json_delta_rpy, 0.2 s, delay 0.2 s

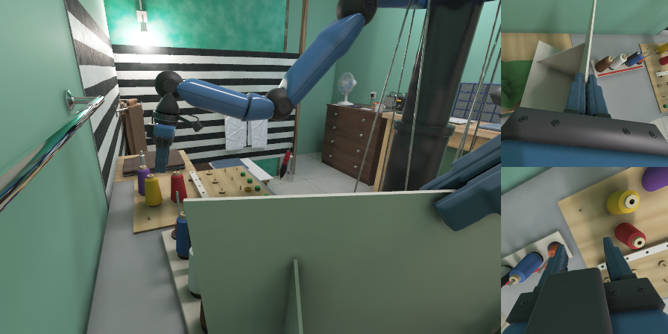R 595 -517 186, 15 -12 -98, -60 -80 0, 58. L 710 133 353, 41 -60 -69, -70 -69 18, 7. Base. Camera 937 132 443, -70 -62 -36, -67 74 2

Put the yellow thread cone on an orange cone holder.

{"right": {"position": {"x": -9.6, "y": -31.1, "z": -13.0}, "rotation": {"roll": -0.7, "pitch": -1.7, "yaw": 3.9}}, "left": {"grip": 0.00}}
